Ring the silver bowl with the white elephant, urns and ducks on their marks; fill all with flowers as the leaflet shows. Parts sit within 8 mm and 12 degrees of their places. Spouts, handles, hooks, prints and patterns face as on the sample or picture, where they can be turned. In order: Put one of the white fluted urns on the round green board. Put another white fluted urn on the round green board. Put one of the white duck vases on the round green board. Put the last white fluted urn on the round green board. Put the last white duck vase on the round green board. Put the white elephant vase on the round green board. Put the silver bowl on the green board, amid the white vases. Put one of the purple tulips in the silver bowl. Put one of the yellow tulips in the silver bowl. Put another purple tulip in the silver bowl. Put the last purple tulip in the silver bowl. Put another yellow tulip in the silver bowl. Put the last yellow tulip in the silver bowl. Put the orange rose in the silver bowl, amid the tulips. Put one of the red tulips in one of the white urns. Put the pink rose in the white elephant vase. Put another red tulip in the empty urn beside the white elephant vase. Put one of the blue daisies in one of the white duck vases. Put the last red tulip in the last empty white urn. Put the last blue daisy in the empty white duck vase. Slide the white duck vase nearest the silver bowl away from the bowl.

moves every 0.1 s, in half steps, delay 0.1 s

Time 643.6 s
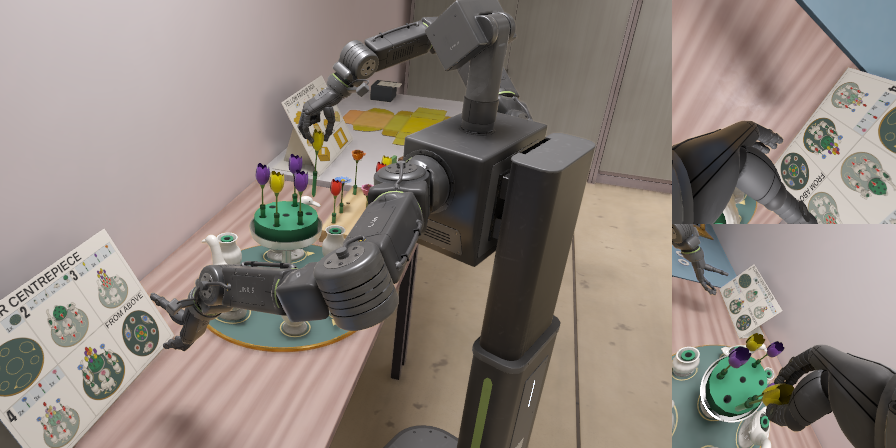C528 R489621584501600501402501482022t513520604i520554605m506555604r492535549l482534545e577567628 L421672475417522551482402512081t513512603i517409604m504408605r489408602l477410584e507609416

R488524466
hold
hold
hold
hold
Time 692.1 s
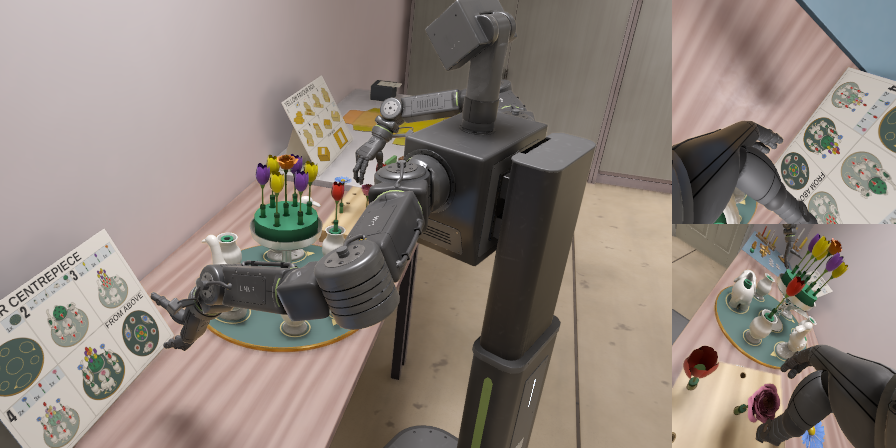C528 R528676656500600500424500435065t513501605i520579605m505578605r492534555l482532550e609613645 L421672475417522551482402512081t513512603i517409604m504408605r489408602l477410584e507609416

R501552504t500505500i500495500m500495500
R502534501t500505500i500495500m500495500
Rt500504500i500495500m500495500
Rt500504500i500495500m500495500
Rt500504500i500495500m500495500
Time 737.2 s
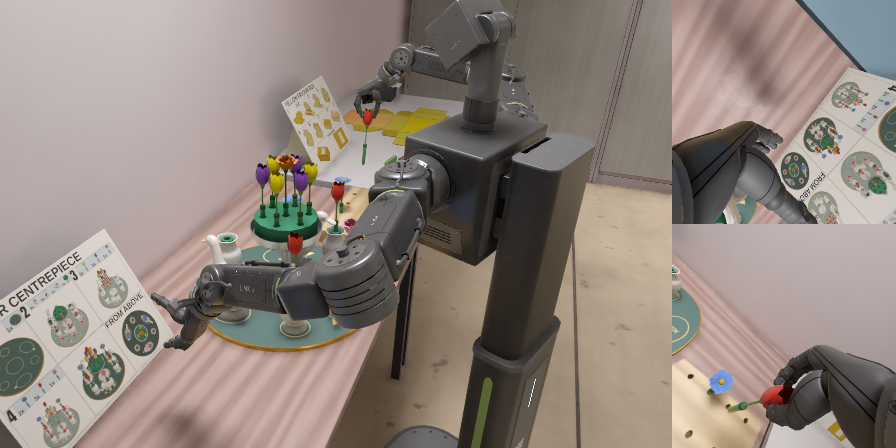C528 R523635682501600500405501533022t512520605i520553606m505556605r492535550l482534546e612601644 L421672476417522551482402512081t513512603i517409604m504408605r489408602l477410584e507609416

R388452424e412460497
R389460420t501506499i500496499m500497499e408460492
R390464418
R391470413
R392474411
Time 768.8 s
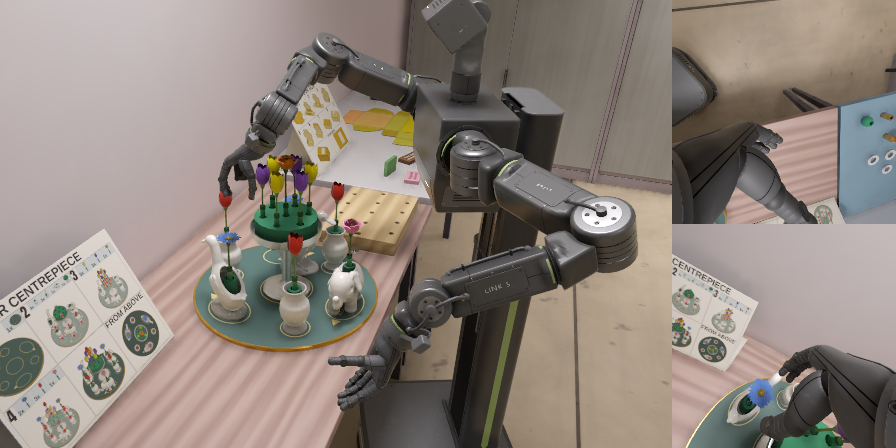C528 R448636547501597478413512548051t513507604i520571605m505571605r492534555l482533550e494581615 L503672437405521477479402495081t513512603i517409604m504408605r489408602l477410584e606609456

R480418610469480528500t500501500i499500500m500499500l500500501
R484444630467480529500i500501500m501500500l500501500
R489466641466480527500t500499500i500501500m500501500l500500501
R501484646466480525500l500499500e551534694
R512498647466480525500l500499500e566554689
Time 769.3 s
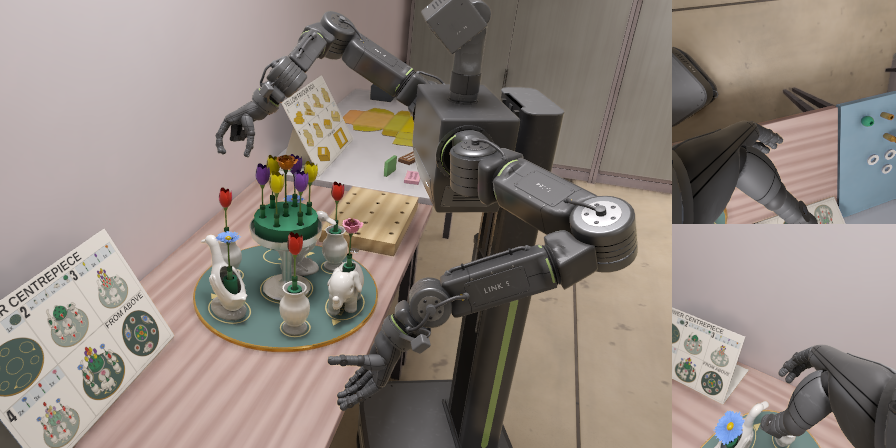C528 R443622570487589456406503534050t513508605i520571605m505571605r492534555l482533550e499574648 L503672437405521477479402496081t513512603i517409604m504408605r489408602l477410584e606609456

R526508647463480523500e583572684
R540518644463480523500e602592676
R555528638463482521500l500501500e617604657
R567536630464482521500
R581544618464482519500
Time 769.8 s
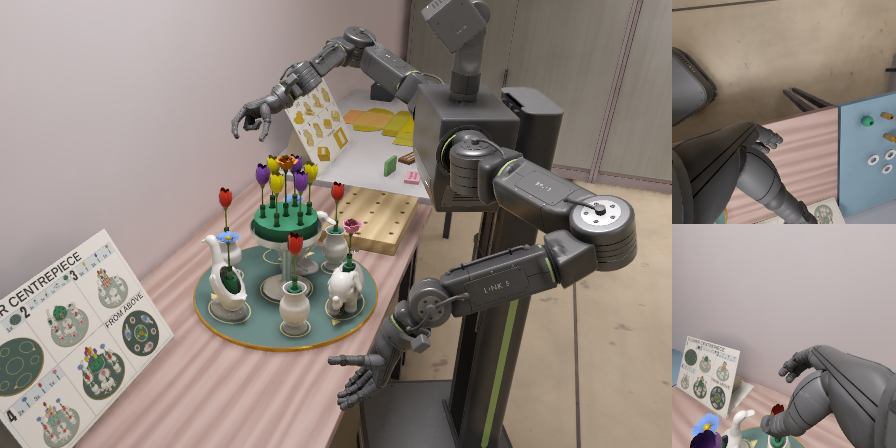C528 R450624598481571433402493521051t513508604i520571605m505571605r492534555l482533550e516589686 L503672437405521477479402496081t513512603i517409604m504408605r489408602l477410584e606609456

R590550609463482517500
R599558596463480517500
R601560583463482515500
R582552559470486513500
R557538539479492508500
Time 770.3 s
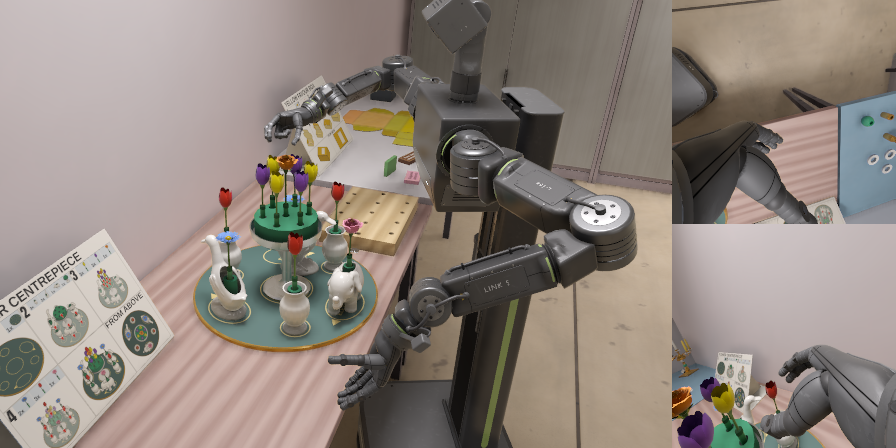C528 R469635618484549414402485510051t513508604i520571605m505571605r492534555l482533550e549611705 L503672437405522477479402496081t513512603i517409604m504408605r489408602l477410584e606609456

R538530522487494504500
R530526516490494503500
R527526515490496503500
R527524515490496503500
R527524515490496503500
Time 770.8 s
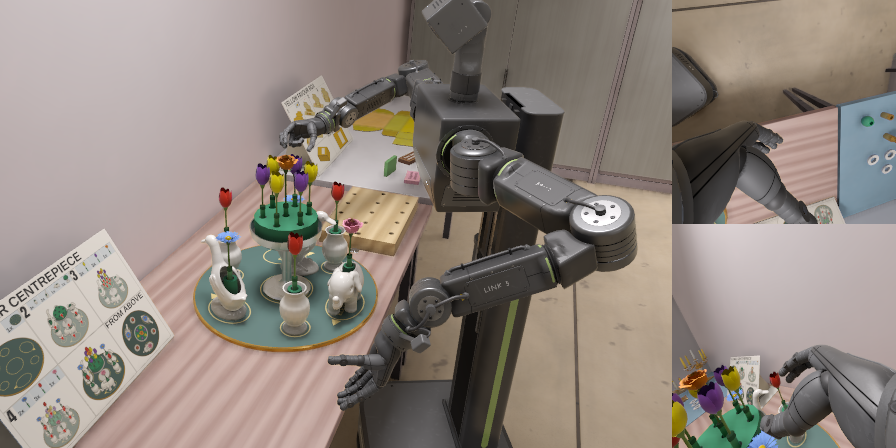C528 R477640623485540409402482508051t513508604i520571605m505571605r492534555l482533550e562615706 L503672437405522477479402496081t513512603i517409604m504408605r489408602l477410584e606609456

R538540516488492503500
R553568518485490505500
R563598517481490506500
R559620510481490506500
R544632495
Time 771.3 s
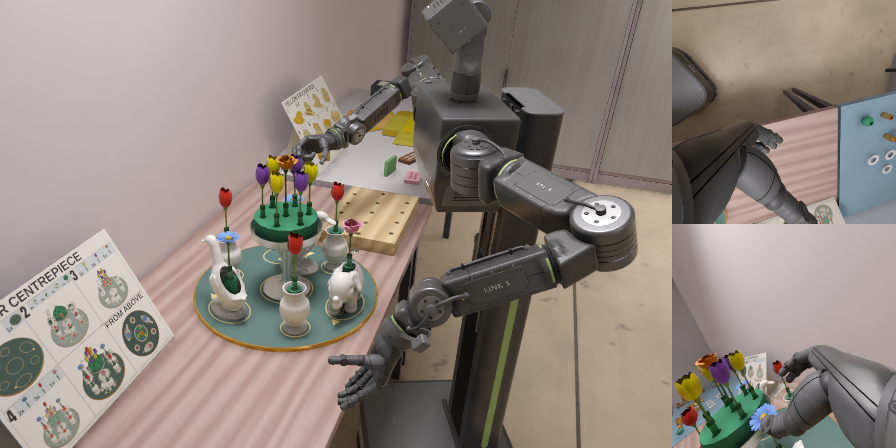C528 R486653626489530405402480505051t513508604i520571605m505571605r492534555l482533550e566612706 L503672437405521477479402496081t513512603i517409604m504408605r489408602l477410584e606609456

R529636479492496502500
R516626468496498501500e401556483
R506606465e417564479
R504574470
R503540480
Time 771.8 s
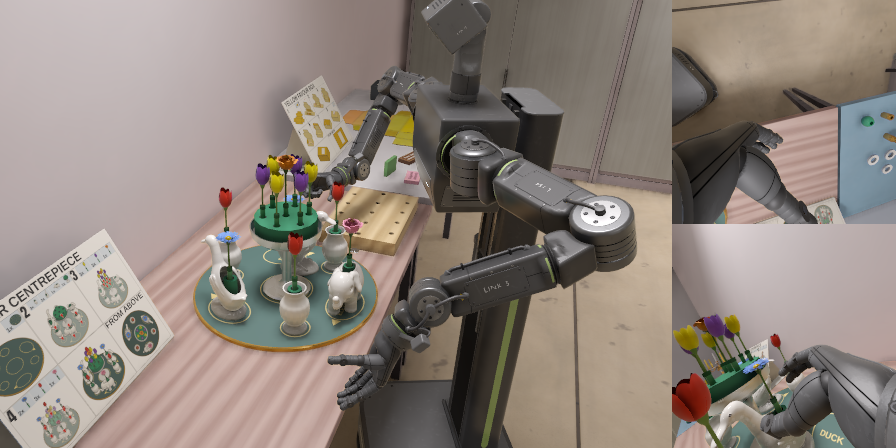C528 R491678621491524403402478503051t513508604i520571605m505571605r492534555l482533550e549621704 L503672437405522477479402496081t513512603i517409604m504408605r489408602l477410584e606610456

hold
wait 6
R500500500
hold
hold
hold
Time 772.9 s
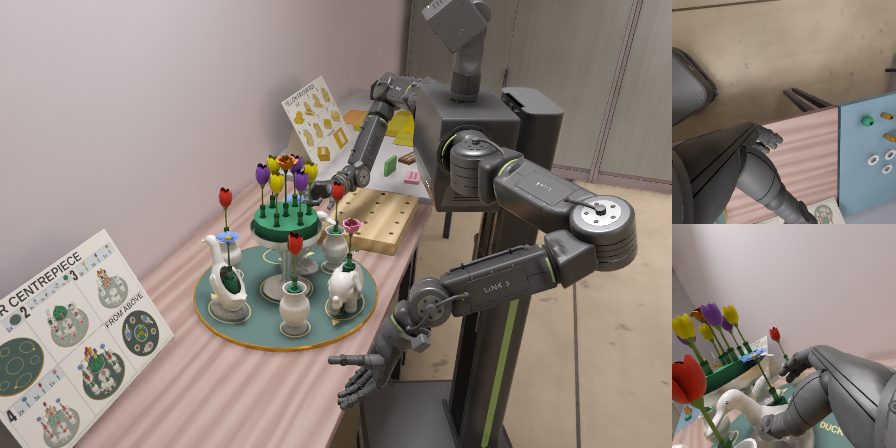C528 R491681619491525403402478503051t513508604i520571605m505571605r492534555l482533550e545625703 L503672437405522477479402496081t513512603i517409604m504408605r489408602l477410584e606609456

R501502483499500498500t500501500m500499500
R498506465t500509500i500496500m500496499l500500499
R497510449497500497500t500502500i500498500m500498500l501500500
R497512438t500506500i500496500m500496500
R495514435t500499500i500499500m500499500
R496514437i500499500
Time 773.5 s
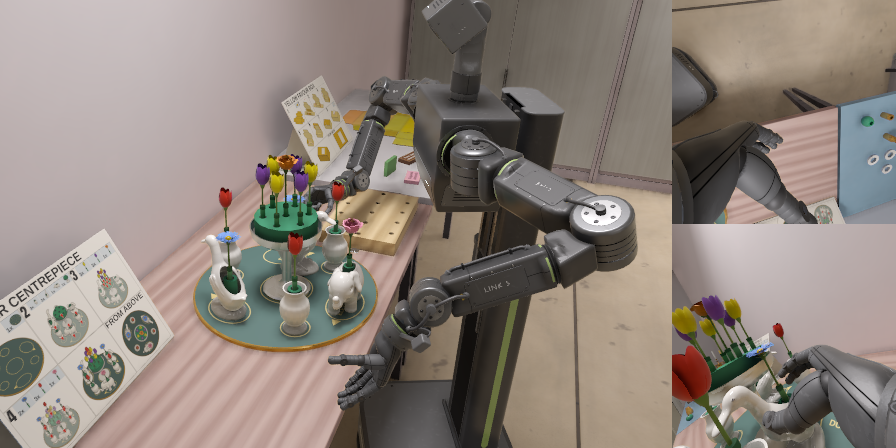C528 R490682612492524403402480503043t513512605i520568605m505568605r492534555l483533550e541629701 L503672437405522477479402496081t513512603i517409604m504408605r489408602l477410584e606609456

R498514442
R497512449
R498510459
R499506469
R500504479
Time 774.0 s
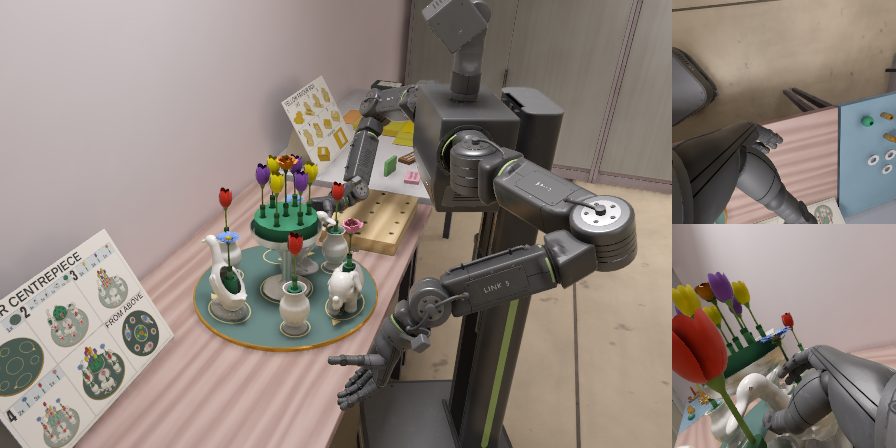C528 R489685600492523403402480503043t512512605i520567605m505567605r492534555l483533550e535636696 L503672437405522477479402496081t513512603i517409604m504408605r489408602l477410584e606609456

hold
hold
R502500499
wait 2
Rt500505500i500495500m500495500
hold
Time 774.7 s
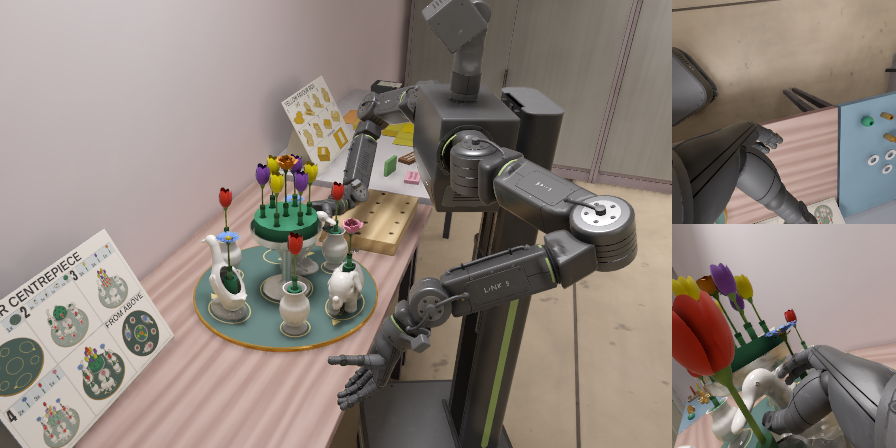C528 R489686597492524403402480503043t512512605i520567605m505567605r492534555l483533550e533638695 L503672437405522477479402496081t513512603i517409604m504408605r489408602l477410584e606609456

Ri500495500m500495500
Rt500504500i500495500m500495500
Rt500504500i500495500m500496500
Rt500504500i500495500m501500500
Rt500505500i500495500m500501500
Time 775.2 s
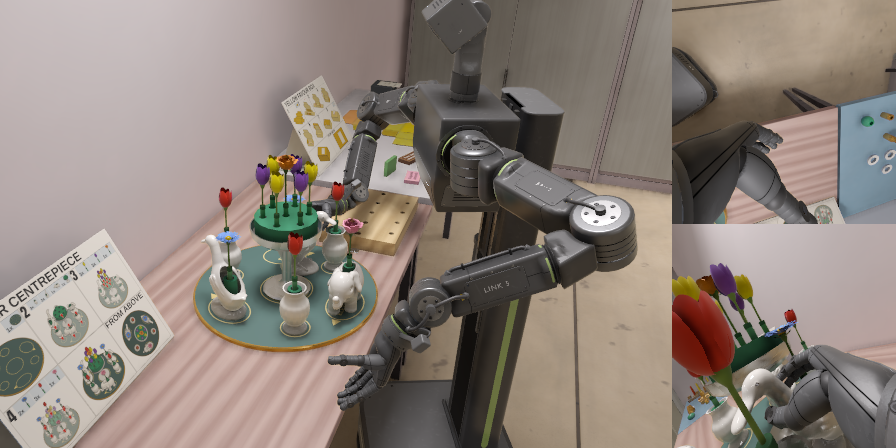C528 R489686597492523403402480503029t513518605i520559605m505561605r492534555l483533550e533638695 L503672437405522477479402496081t513512603i517409604m504408605r489408602l477410584e606609456

Rt500505500i500495500
Rt500505500
Rt501510497i499495498m500495498l500500499
Rt502520493i498489496m500489497r500500497l500500498
Rt503528488i498485494m500486495
Rl500500498
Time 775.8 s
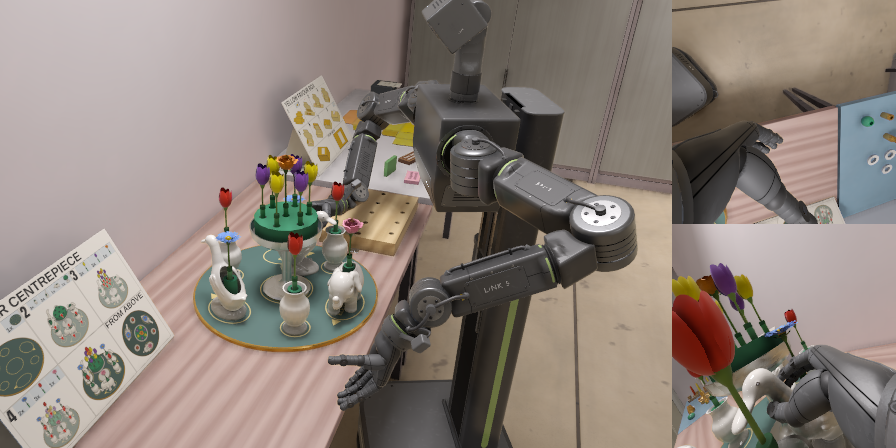C528 R489686597492524403402480503022t513523604i520555605m505560605r492534554l483533549e533638695 L503672437405522477479402496081t513512603i517409604m504408605r489408602l477410584e606609456

Rt503528489i498484495m499487496r500500498l500500498
Rt503527489r500500498
Ri498485495r500500498l500500498
hold
Rr500500498l500501498
hold
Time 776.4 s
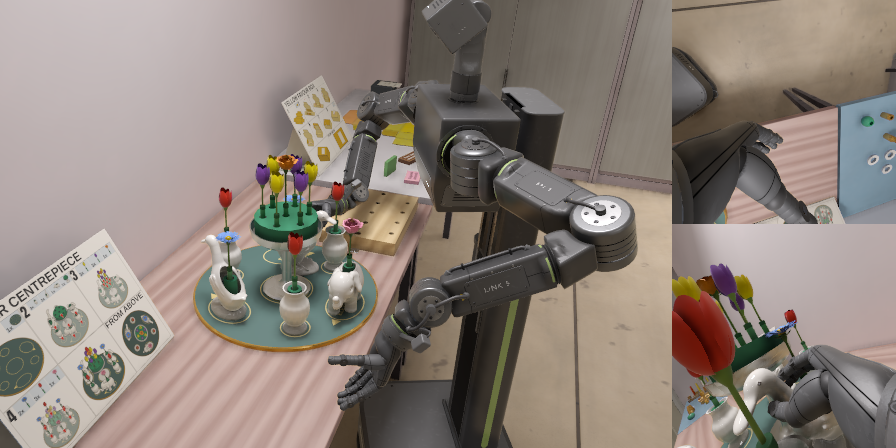C528 R489686597492524403402480503020t512524604i520554605m505559605r492534550l482534545e533638695 L503672437405522477479402496081t513512603i517409604m504408605r489408602l477410584e606609456

R500494500
R500490500t504528488r499501498l500501498
R497484503
R494482508
R488486516
R481490522r500501499
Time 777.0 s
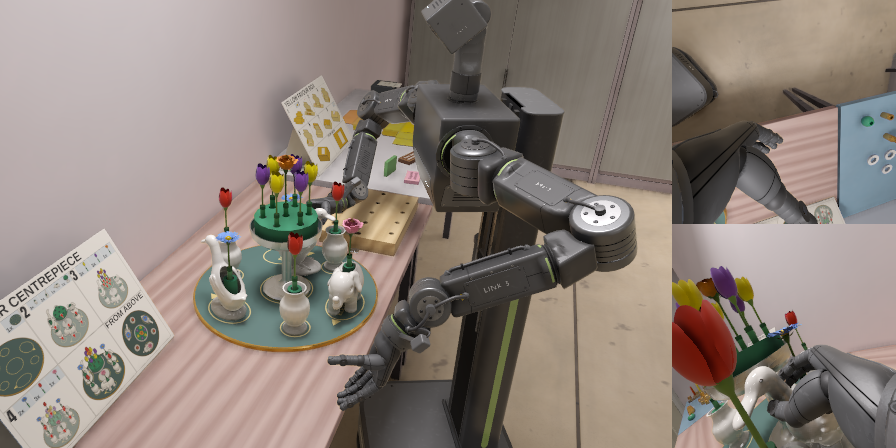C528 R488684598492524403402480503020t514524604i520555605m505559605r491535547l482535543e534637696 L503672437405522477479402496081t513512603i517409604m504408605r489408602l477410584e606609456

R473496529e497482505
R468498534e495480506
R466498541500492500500
R467498545500484500500t501527488i498484494r500501500
R469498551501476502500
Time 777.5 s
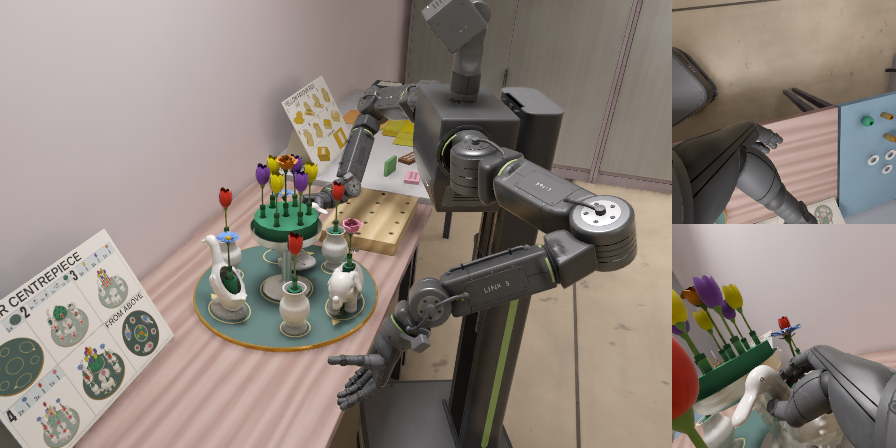C528 R483683603493523403402480502020t514524604i520555605m505559605r491536547l482535543e533634697 L503672437405522477479402496081t513512603i517409604m504408605r489408602l477410584e606609456

R473500552501472502500
R480500552500470500500
R485498548502470499500
R491498540502474499500
R497500532502478499500
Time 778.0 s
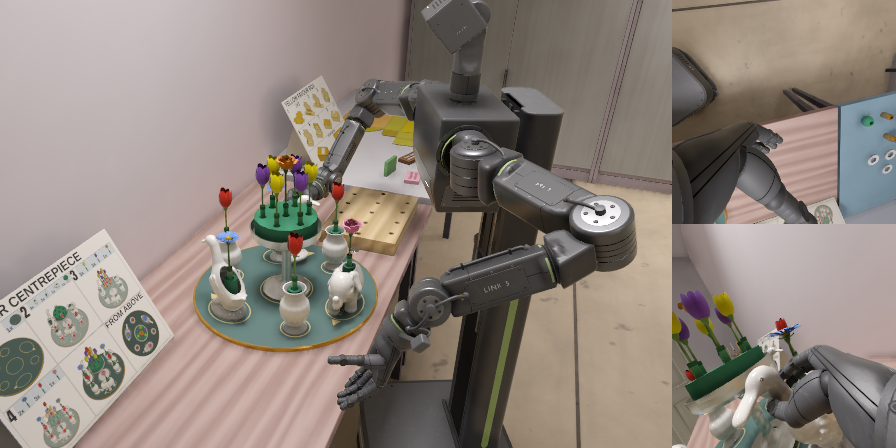C528 R478683613511523403403480484020t514524604i520554605m505559605r492536547l482535543e532628698 L503672437405522477479402496081t513512603i517409604m504408605r489408602l477410584e606610456

R500500523500484500500
R503498516500490500500
R502498508500494500500
R503498503t501527489
hold
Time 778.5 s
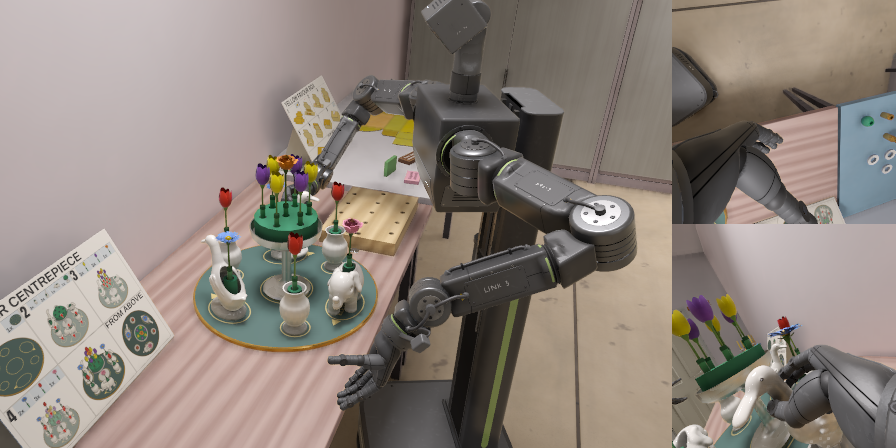C528 R477683618521524405406480474020t514524604i520554605m505559605r492536547l482535543e530627697 L503672437405522477479402496081t513512603i517409604m504408605r489408602l477410584e606609456

hold
R502500501500500506500
R502502501501502512500
R502502501503502516500
R502502501503502518500
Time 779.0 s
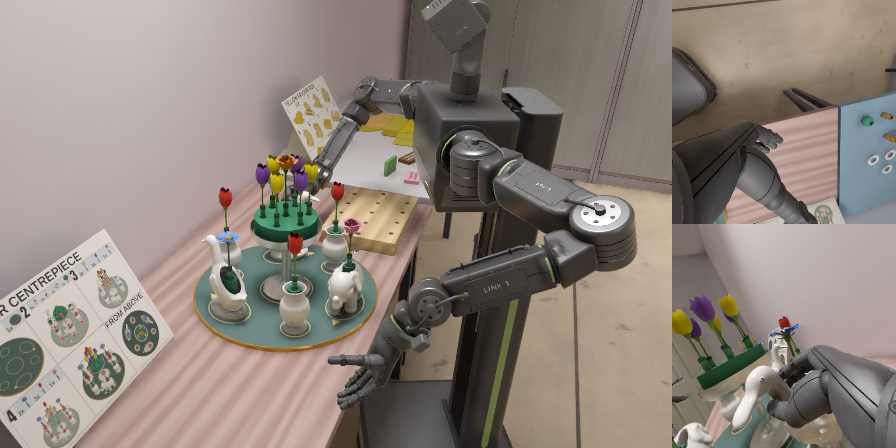C528 R477684618521525405406478473020t514524604i520554605m505559605r492536547l482535543e530627697 L503672437405522477479402496081t513512603i517409604m504408605r489408602l477410584e606610456

R502504501
R502508499
R502510499
R502510499
Rt500527489
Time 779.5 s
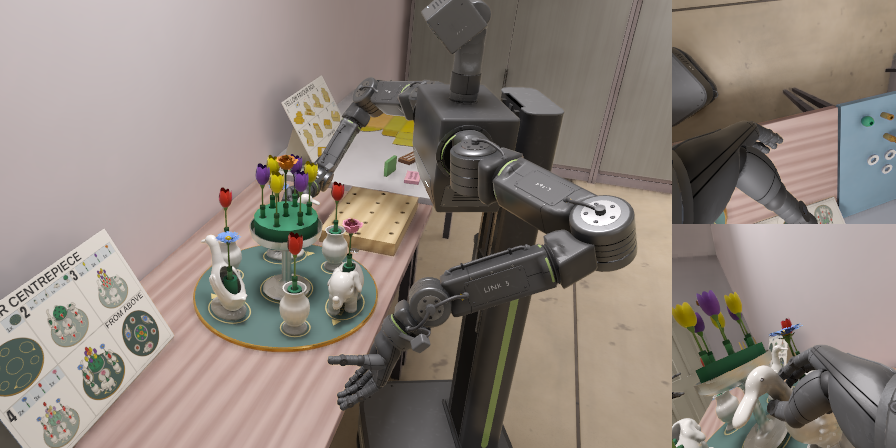C528 R477685618519528406408472474020t514524604i520554605m505559605r492536547l482535543e530628697 L503672437405522477479402496081t513512603i517409604m504408605r489408602l477410584e606610456

hold
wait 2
Rt499521493i498488496m500490497
Rt500507498i499496499m500497499
Rt500499500i500501500m500501500
Rt500499500i500501500
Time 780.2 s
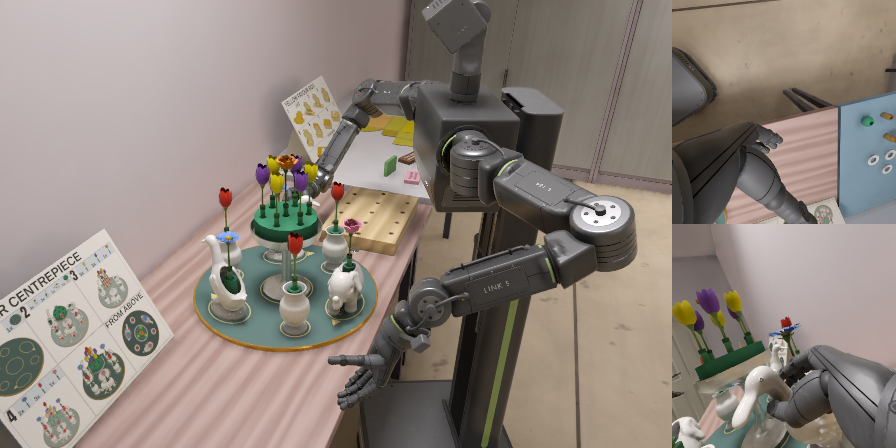C528 R477686618519528406408472474021t514523604i520555605m505559605r492536547l482535543e529629696 L503672437405522477479402496081t513512603i517409604m504408605r489408602l477410584e606610456

Rt500499500i500501500m500502500
Rt500498500i500502500m500502500
Rt499494500i500506500m500505500r500499501l500499501
Rt499489500i500511500m500509500
Rt499491500i500509500m500507500r500498505l500498504
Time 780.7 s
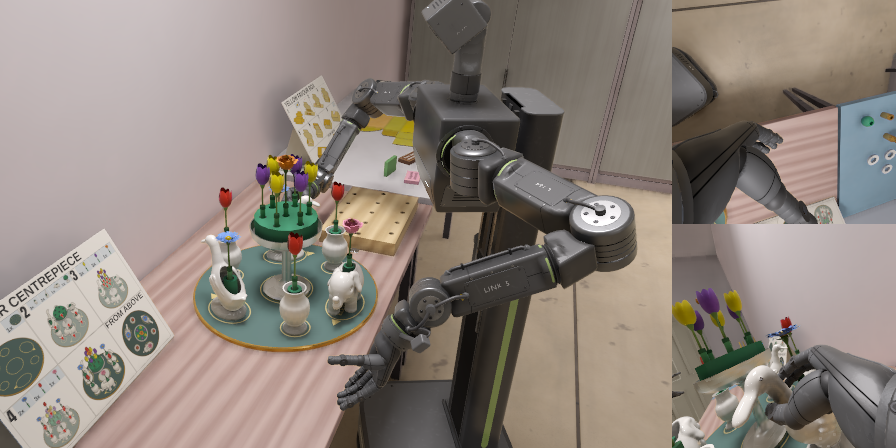C528 R477686618519528406408471474029t514519604i521559606m505563605r492536547l482535543e529629696 L503672437405522477479402496081t513512603i517409604m504408605r489408602l477410584e606610456

Rm500502500r500499503
Rr500499506
Ri499500500l501500501
Rr500500504l501500501
R501500502l500500501
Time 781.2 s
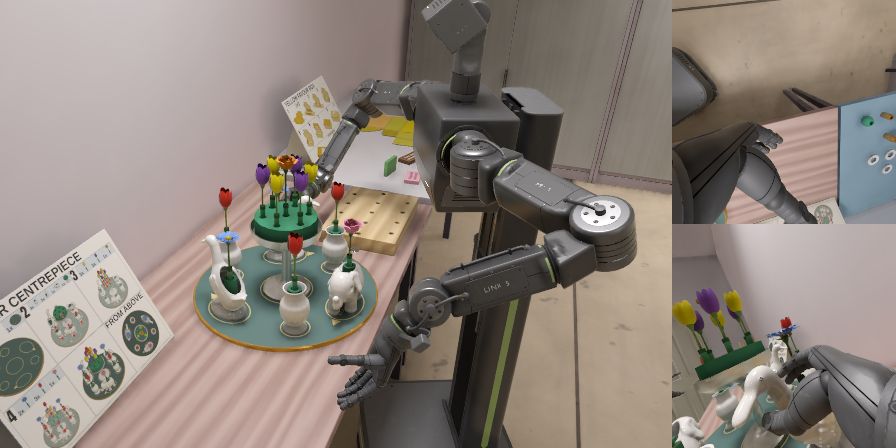C528 R477686618519528406408471474045t513511604i520568606m505568605r492534554l482533547e529629696 L503672437405522477479402496081t513512603i517409604m504408605r489408602l477410584e606610456

Rl500500501
Rl500500501
Rl500500501
R502498501l500500501
Rl500500502
R503498503
R501498504
R501498504
R500498506
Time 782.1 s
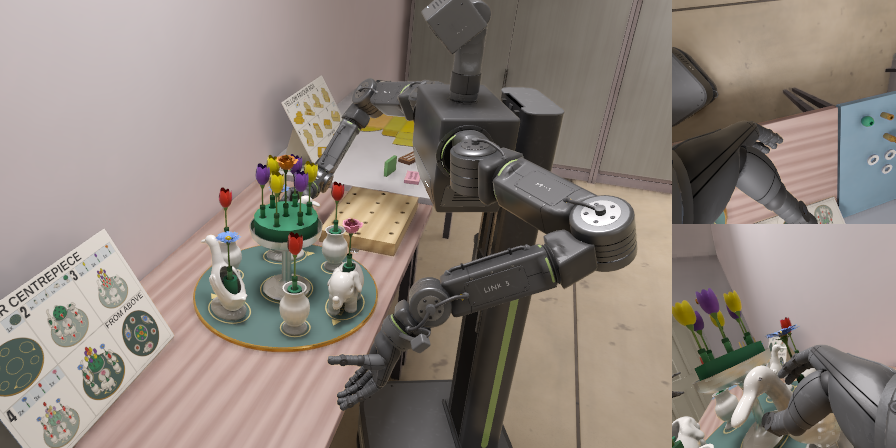C528 R477686619519528406408471474045t513511604i520568606m505568605r492534555l482533550e530629696 L503672437405522477479402496081t513512603i517409604m504408605r489408602l477410584e606610456

R499494517
R496490530
R494482550
R490474565
R486464581
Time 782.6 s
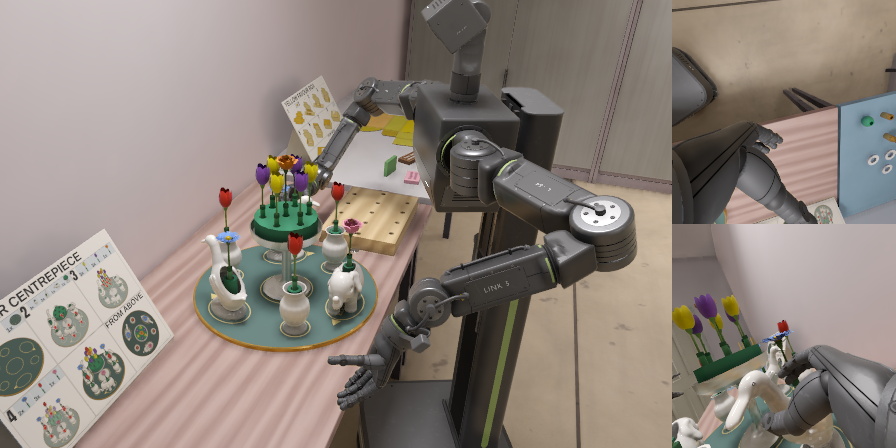C528 R476685623518528406408471474045t513511604i520568606m505568605r492534555l482533550e531627698 L503672437405522477479402496081t513512603i517409604m504408605r489408602l477410584e606610456

R485452590
R485440590
R487434583
R489438570
R492446552
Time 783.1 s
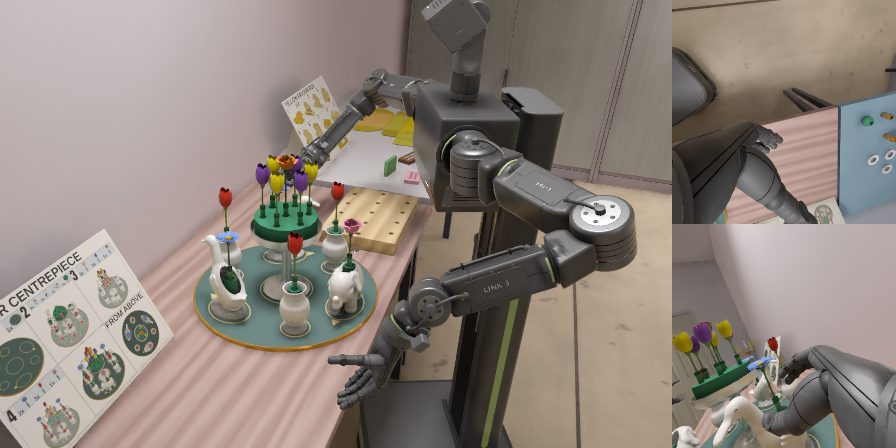C528 R473675640518528406408471474045t513511604i520568606m505568605r492534555l482533550e538621701 L503672437405522477479402496081t513512603i517409604m504408605r489408602l477410584e606610456

R495464533
R499480517
hold
hold
hold
